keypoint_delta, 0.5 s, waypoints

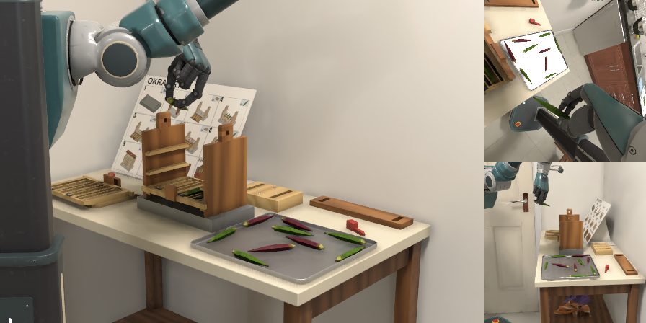R -133 246 1460, -46 88 -12, 82 38 -43, 11, tips 15 35 124, 24 61 125, 6 60 124, -10 42 57, -22 41 52. Base. Camera 1342, 0 25 97, 100 0 0

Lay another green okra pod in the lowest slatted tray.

R425537611511501470496494486t501505499i499497499m500499500r500500500l501499500 B500500500
